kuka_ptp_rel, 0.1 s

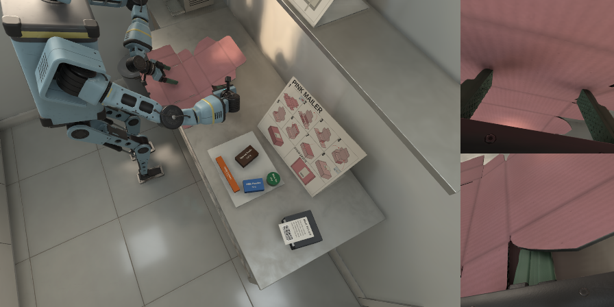R joints 64 26 -42 46 -67 74 -98, 577 -175 24, 5 90 -42, 100 -6 -2, 0. L joints 93 4 -125 113 -160 94 -51, 385 6 18, 71 1 -70, -1 100 0, 100. Torso joints 452. Base. Camera 243 -1005 1071, 19 39 -90, 90 -44 0

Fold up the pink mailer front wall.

R: PTP_REL {A1 -0.07, A2 0.10, A3 0.00, A4 0.30, A5 -0.02, A6 -0.09, A7 0.15}
L: PTP_REL {A1 0.03, A2 0.03, A3 -0.01, A4 0.10, A5 -0.03, A6 0.07, A7 0.04}
